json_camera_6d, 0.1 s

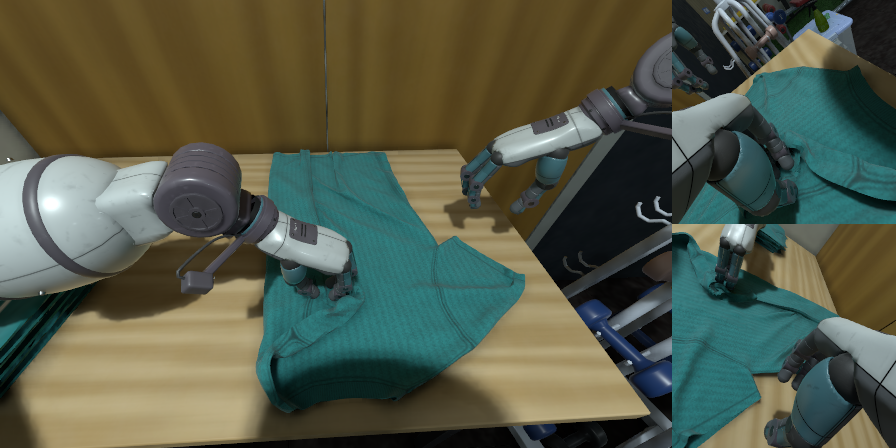R 293 -42 496, 0 68 73, -95 -22 20, 50, tips 21 23 153, 30 93 155, 6 93 154. L -21 111 463, 5 65 75, -100 10 -1, 12, tips 21 -41 153, 30 -75 155, 6 -71 155. Base. Head -3 44. Camera 431, 0 -72 -70
{"right": {"position": [0.293, -0.042, 0.496], "rotation": [-0.297, 0.698, -0.652, -0.955, -0.215, 0.205], "gripper": 0.050, "thumb": [0.021, 0.023, 0.153], "index": [0.030, 0.093, 0.155], "middle": [0.006, 0.093, 0.154]}, "left": {"position": [-0.021, 0.111, 0.463], "rotation": [0.083, 0.749, -0.657, -0.995, 0.098, -0.015], "gripper": 0.012, "thumb": [0.021, -0.041, 0.153], "index": [0.030, -0.075, 0.155], "middle": [0.006, -0.071, 0.155]}, "base": [0.000, 0.000, 0.000], "head": [-0.052, 0.769]}

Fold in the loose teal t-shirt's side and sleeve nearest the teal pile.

{"right": {"position": [0.293, -0.042, 0.496], "rotation": [-0.297, 0.698, -0.652, -0.955, -0.215, 0.205], "gripper": 0.050, "thumb": [0.022, 0.023, 0.154], "index": [0.030, 0.093, 0.155], "middle": [0.006, 0.093, 0.154]}, "left": {"position": [-0.021, 0.111, 0.463], "rotation": [0.083, 0.749, -0.658, -0.995, 0.096, -0.016], "gripper": 0.003, "thumb": [0.021, -0.045, 0.153], "index": [0.030, -0.069, 0.154], "middle": [0.006, -0.065, 0.154]}, "base": [0.000, 0.000, 0.000], "head": [-0.052, 0.770]}
